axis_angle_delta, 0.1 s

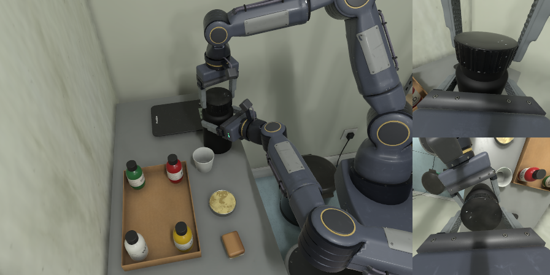R 480 -419 207, 0 0 -100, 96 29 0, 86. L 481 -421 133, 54 -80 -26, -83 -56 0, 95. Camera 616 251 771, -10 -67 -73, -98 17 -3

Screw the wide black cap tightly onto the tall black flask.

right position: 0.0 0.0 -0.6; gripper: 7.6
left position: 0.0 0.0 0.0; rotation: 0.21 0.32 0.93 0.1; gripper: 8.5
